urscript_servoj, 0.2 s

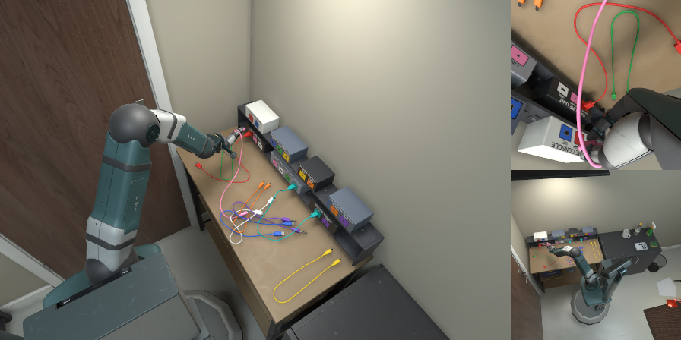R joints 55 31 115 -27 -151, 412 -551 209, 31 -95 8, 43 7 -90, 0, tips 13 36 125, 16 58 126, 7 45 62. Torso joints 619. Base. Camera -339 -138 977, 54 -36 -76, -52 -85 3
servoj([0.9571, 0.5403, 2.0010, -0.4722, -2.6288])
rq_move(254)
set_thumb([0.013, 0.036, 0.125])
set_index([0.016, 0.058, 0.126])
set_middle([0.007, 0.045, 0.062])
set_torso([0.619])
set_base([0.000, 0.000, 0.0000])

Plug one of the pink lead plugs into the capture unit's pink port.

servoj([0.9388, 0.6865, 1.9215, -0.5317, -2.6664])
set_thumb([0.016, 0.052, 0.119])
set_index([0.018, 0.043, 0.120])
set_middle([0.007, 0.045, 0.063])
set_base([0.000, 0.000, 0.0001])
